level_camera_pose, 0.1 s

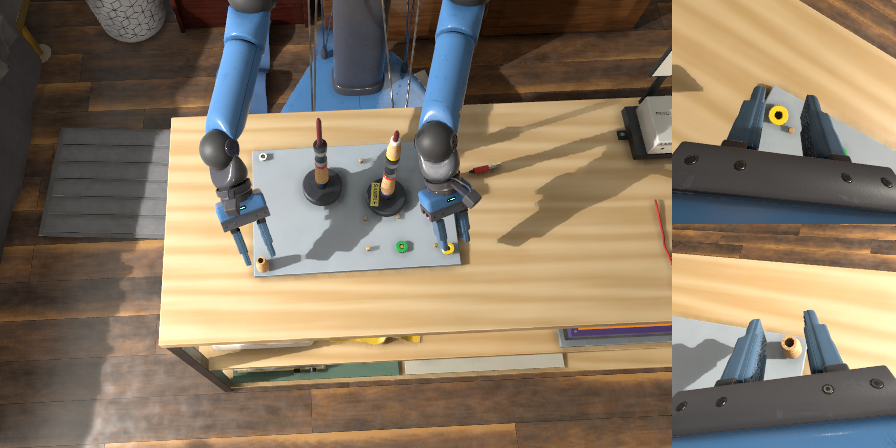R -160 1197 414, 29 64 -71, -93 0 -38, 40. L 234 1208 450, 24 79 -57, -92 0 -39, 38. Base. Camera 1290, 0 93 37, 100 0 0
R460799353529564429407500462040 L559802362524579443408500461038 B500500500

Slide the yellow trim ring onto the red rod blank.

L559806362
